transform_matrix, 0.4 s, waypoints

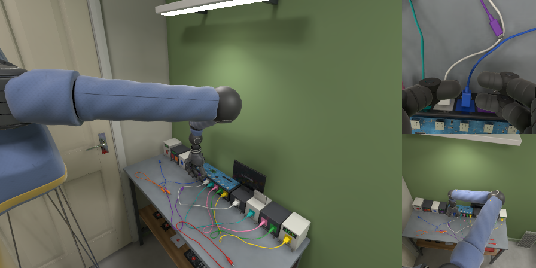R 775 -214 76, 3 -1 -100, 14 99 -1, 19, tips 0 -22 159, 15 19 160, -15 19 160. Base. Camera 37 -882 814, 69 60 -41, 66 -75 1
matrix: -0.989 0.142 0.026 0.775 0.142 0.990 -0.012 -0.214 -0.028 -0.008 -1.000 0.076; gripper: 0.019; thumb: 0.000 -0.022 0.159; index: 0.015 0.019 0.160; middle: -0.015 0.019 0.160
base: 0.000 0.000 0.000

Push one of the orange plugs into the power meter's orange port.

matrix: -0.865 0.502 0.007 0.724 0.502 0.865 -0.007 -0.194 -0.010 -0.002 -1.000 0.093; thumb: 0.000 -0.021 0.159; index: 0.015 0.020 0.160; middle: -0.015 0.020 0.160
